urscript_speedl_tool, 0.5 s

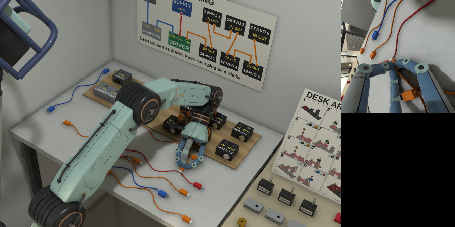R 108 1146 1110, -29 69 -66, 27 73 63, 13, tips 0 -18 142, 13 -5 143, -11 -6 143. Base. Camera 1152, 3 64 77, 100 -5 0

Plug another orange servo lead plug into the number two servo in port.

speedl(in_tool([-0.001, -0.047, -0.047, 0.00, 0.00, 0.00]), a=5)
rq_move(214)
set_thumb([0.000, 0.002, -0.001])
set_index([0.000, 0.000, 0.000])
set_middle([0.000, 0.000, 0.000])
set_base([0.000, 0.000, 0.000])
